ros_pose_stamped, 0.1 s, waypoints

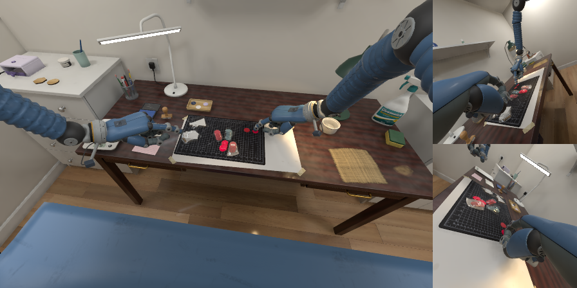R 790 -199 11, 13 5 -99, 43 90 10, 0, tips 56 124 151, 50 176 193, 9 64 103, -19 60 95. L 572 330 107, 31 -39 -87, -53 68 -50, 0, tips 56 -124 151, 50 -176 193, 9 -65 103, -18 -60 95. Camera 98 14 703, 64 9 -76, 15 -99 0
right_pose: {position: {x: 0.7902, y: -0.1990, z: 0.0108}, orientation: {x: 0.221, y: 0.973, z: 0.040, w: 0.055}}
right_gripper: {position: 0.0000}
right_thumb: {thumb_x: 0.0556, thumb_y: 0.1239, thumb_z: 0.1509}
right_index: {index_x: 0.0497, index_y: 0.1758, index_z: 0.1932}
right_middle: {middle_x: 0.0093, middle_y: 0.0642, middle_z: 0.1031}
right_ring: {ring_x: -0.0185, ring_y: 0.0599, ring_z: 0.0948}
left_pose: {position: {x: 0.5717, y: 0.3305, z: 0.1075}, orientation: {x: -0.313, y: 0.914, z: -0.244, w: 0.087}}
left_gripper: {position: 0.0000}
left_thumb: {thumb_x: 0.0560, thumb_y: -0.1237, thumb_z: 0.1513}
left_index: {index_x: 0.0497, index_y: -0.1756, index_z: 0.1932}
left_middle: {middle_x: 0.0093, middle_y: -0.0646, middle_z: 0.1031}
left_ring: {ring_x: -0.0179, ring_y: -0.0601, ring_z: 0.0951}

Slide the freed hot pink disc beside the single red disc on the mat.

right_pose: {position: {x: 0.7900, y: -0.1994, z: 0.0091}, orientation: {x: 0.222, y: 0.973, z: 0.035, w: 0.057}}
right_thumb: {thumb_x: 0.0555, thumb_y: 0.1239, thumb_z: 0.1508}
right_index: {index_x: 0.0496, index_y: 0.1739, index_z: 0.1941}
right_middle: {middle_x: 0.0093, middle_y: 0.0641, middle_z: 0.1042}
right_ring: {ring_x: -0.0185, ring_y: 0.0600, ring_z: 0.0947}
left_pose: {position: {x: 0.5714, y: 0.3303, z: 0.1067}, orientation: {x: -0.307, y: 0.917, z: -0.242, w: 0.083}}
left_thumb: {thumb_x: 0.0560, thumb_y: -0.1239, thumb_z: 0.1511}
left_index: {index_x: 0.0504, index_y: -0.1758, index_z: 0.1928}
left_middle: {middle_x: 0.0094, middle_y: -0.0646, middle_z: 0.1030}
left_ring: {ring_x: -0.0179, ring_y: -0.0602, ring_z: 0.0950}
